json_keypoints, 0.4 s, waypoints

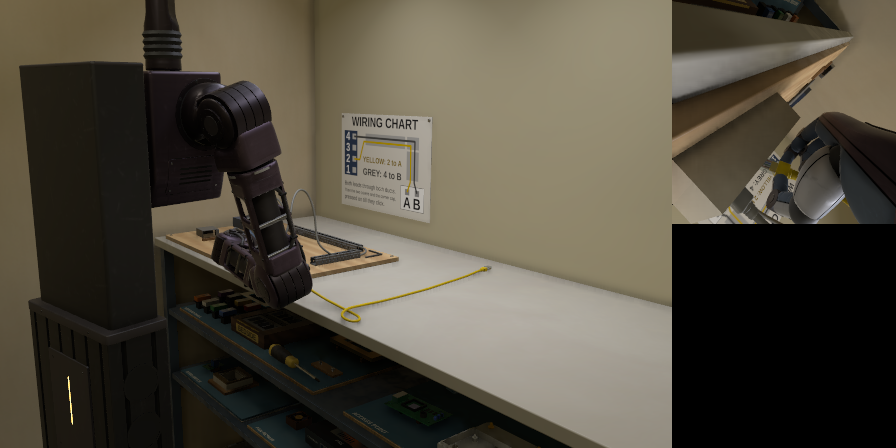R 436 135 920, 97 -23 -2, 22 96 -17, 3, tips 13 27 91, 16 47 92, 6 38 53, -8 36 47, -18 35 42. Base. Camera -640 -1015 1287, 73 65 -20, 67 -75 0
{"arm": {"points": [319.2, 161.9, 922.6, 433.6, 123.7, 921.9, 438.6, 145.7, 918.1], "thumb": [13.5, 27.1, 90.5], "index": [15.6, 46.8, 91.8], "middle": [5.6, 38.3, 52.5], "ring": [-8.3, 36.3, 47.0], "little": [-18.3, 35.0, 42.2]}, "base": [0.0, 0.0, 0.000]}

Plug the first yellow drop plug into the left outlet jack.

{"arm": {"points": [316.1, 167.2, 921.8, 430.8, 130.4, 921.1, 435.2, 149.6, 917.7], "thumb": [17.9, 51.3, 74.4], "index": [20.3, 25.3, 74.2], "ring": [-8.4, 36.4, 46.9], "little": [-18.1, 35.1, 42.1]}}
